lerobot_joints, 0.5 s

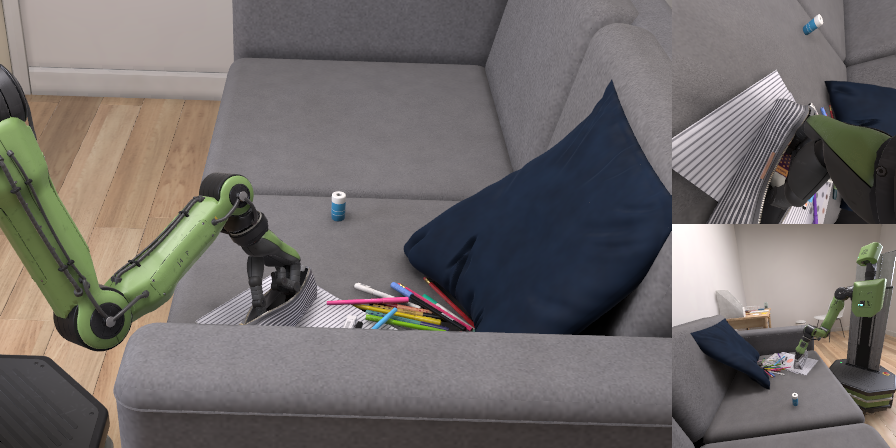R joints 7 21 108 -95 -16, 447 -340 507, -28 -47 -84, 94 6 -34, 35, tips 15 13 125, 15 81 125, 6 45 63, -10 42 56. Torso joints 392. Camera -468 -1371 1539, 60 59 -53, 71 -70 3
{"j1.pos": 6.8, "j2.pos": 20.6, "j3.pos": 108.5, "j4.pos": -94.7, "j5.pos": -15.8, "grip.pos": 36, "thumb_x.pos": 15.2, "thumb_y.pos": 13.4, "thumb_z.pos": 124.7, "index_x.pos": 15.4, "index_y.pos": 81.3, "index_z.pos": 125.2, "middle_x.pos": 6.3, "middle_y.pos": 44.8, "middle_z.pos": 63.1, "ring_x.pos": -10.1, "ring_y.pos": 42.4, "ring_z.pos": 56.5, "t1.pos": 391.6}

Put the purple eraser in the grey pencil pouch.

{"j1.pos": 5.7, "j2.pos": 20.1, "j3.pos": 106.6, "j4.pos": -91.7, "j5.pos": -15.5, "grip.pos": 40, "thumb_x.pos": 14.8, "thumb_y.pos": 8.5, "thumb_z.pos": 124.6, "index_x.pos": 14.8, "index_y.pos": 84.7, "index_z.pos": 125.4, "middle_x.pos": 6.3, "middle_y.pos": 44.8, "middle_z.pos": 71.6, "ring_x.pos": -10.1, "ring_y.pos": 39.8, "ring_z.pos": 63.2, "t1.pos": 391.6}
